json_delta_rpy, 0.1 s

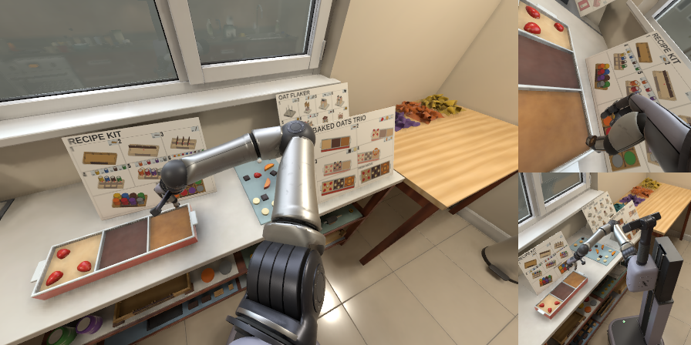R 472 -269 101, 0 1 -100, 99 -15 0, 22, tips 12 15 105, 13 64 105, 5 36 62, -8 34 55. Base. Head -67 45. Camera 81 -77 574, 27 -65 -71, -92 -38 0

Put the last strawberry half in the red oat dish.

{"arm": {"position": {"x": -10.9, "y": -18.7, "z": -0.4}, "rotation": {"roll": 0.4, "pitch": 0.1, "yaw": -1.7}, "grip": 0.28}}
